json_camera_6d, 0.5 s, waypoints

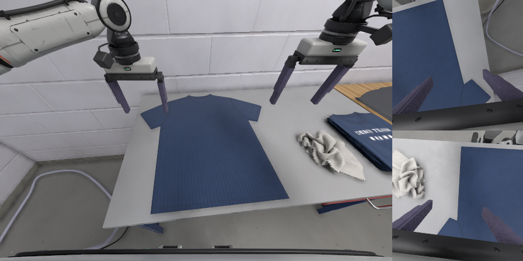R 324 -102 430, 0 67 74, -100 0 0, 128. L -179 -78 470, 0 67 74, -100 0 0, 128. Base. Head 0 48. Camera 1322, 0 -67 -74
{"right": {"position": [0.324, -0.102, 0.430], "rotation": [0.001, 0.744, -0.669, -1.000, 0.001, 0.000], "gripper": 0.128}, "left": {"position": [-0.179, -0.078, 0.470], "rotation": [0.001, 0.744, -0.668, -1.000, 0.001, -0.001], "gripper": 0.128}, "base": [0.000, 0.000, 0.000], "head": [-0.001, 0.839]}

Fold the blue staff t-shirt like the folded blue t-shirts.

{"right": {"position": [0.324, -0.082, 0.452], "rotation": [0.001, 0.744, -0.668, -1.000, 0.001, -0.001], "gripper": 0.128}, "left": {"position": [-0.179, -0.058, 0.492], "rotation": [0.001, 0.744, -0.668, -1.000, 0.001, -0.001], "gripper": 0.128}, "base": [0.000, 0.000, 0.000], "head": [-0.001, 0.840]}
